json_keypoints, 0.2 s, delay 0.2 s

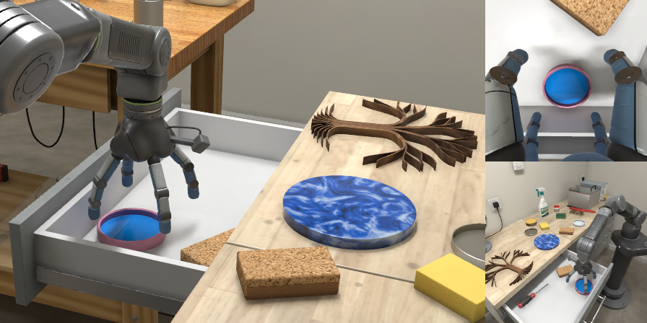R 534 369 817, 1 -1 -100, -100 -1 -1, 150, tips 0 -83 146, 83 0 146, 0 83 146, -83 0 146. Camera 138 -700 1433, 42 80 -43, 89 -45 4
{"arm": {"points": [532.1, 369.7, 937.2, 618.6, 369.4, 818.4, 449.0, 368.5, 816.1], "thumb": [0.0, -82.9, 146.4], "index": [82.7, 0.0, 146.5], "middle": [0.0, 82.7, 146.5], "ring": [-82.7, 0.0, 146.5]}}

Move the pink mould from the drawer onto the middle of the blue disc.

{"arm": {"points": [529.8, 371.9, 911.8, 614.4, 372.4, 791.6, 444.8, 371.3, 791.9], "thumb": [0.0, -82.6, 146.8], "index": [83.1, 0.0, 146.4], "middle": [0.0, 83.0, 146.4], "ring": [-83.0, 0.0, 146.4]}}
